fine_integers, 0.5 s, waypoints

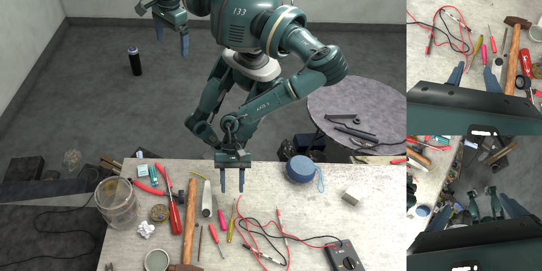R 414 40 1177, 0 0 -100, 0 -100 0, 110. L 515 427 888, 41 47 -78, 72 -69 -4, 45. Camera 898 690 1699, -44 -46 -77, -73 69 1
41441,3965,117746,-31409,-18,-5,11000,51515,42692,88808,-25071,-10484,-8482,4481

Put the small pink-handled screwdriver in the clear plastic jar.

41425,3969,117718,-31406,-17,4,11000,55678,40902,86489,-24164,-11103,-9832,4481
